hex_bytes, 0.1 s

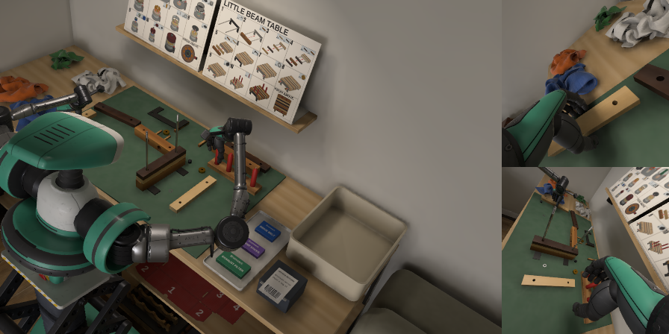R 36 1141 1306, 0 100 0, -43 0 90, 52, tips 15 13 124, 21 80 125, 4 80 125, -13 81 122, -27 83 110. L -559 1386 1696, 0 100 1, 80 0 -60, 53, tips 15 -13 124, 21 -81 125, 4 -81 125, -13 -82 121, -28 -84 109. Base. Camera 2232, 9 67 74, 99 -14 0

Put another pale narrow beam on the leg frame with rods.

8008008008008008007398008008008008008008008008008008008008008008008008008008008008008228007B080080184B8007FF83B80080084F8007FE847800800800800
